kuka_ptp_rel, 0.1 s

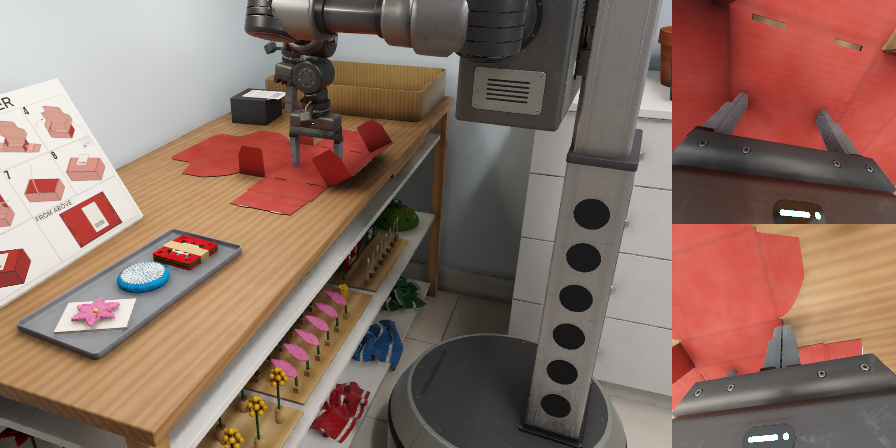R joints 103 7 -123 73 -60 13 -22, 643 -125 853, 16 0 -99, 1 -100 0, 0. L joints 91 2 -111 90 -69 1 89, 488 29 775, 0 0 -100, 100 1 0, 96. Torso joints 660. Base. Camera -151 1227 1283, 40 -81 -44, -90 -44 -1

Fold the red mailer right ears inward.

R: PTP_REL {A1 -0.12, A2 -0.19, A3 -0.12, A4 -0.54, A5 0.06, A6 0.23, A7 -0.25}
R: GRIP(5.0)
L: PTP_REL {A1 -0.01, A2 -0.01, A3 -0.01, A4 -0.08, A5 0.01, A6 0.04, A7 -0.07}
L: GRIP(96.2)
